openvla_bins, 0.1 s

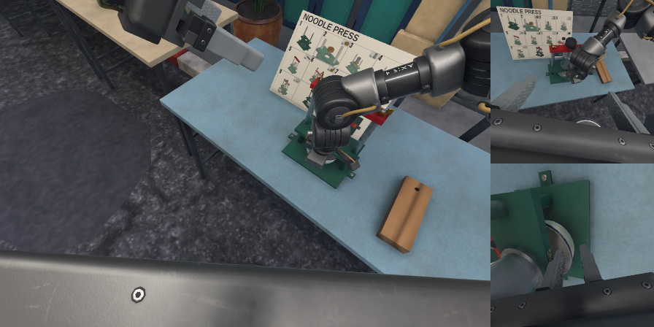R 227 -20 699, 19 24 95, -52 85 -11, 25. L -20 -162 282, 69 5 72, 45 75 -48, 110. Base. Camera 668, 0 -52 -85

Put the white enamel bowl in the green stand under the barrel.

132 132 117 128 126 116 150 128 128 128 128 128 128 255 128 128 128
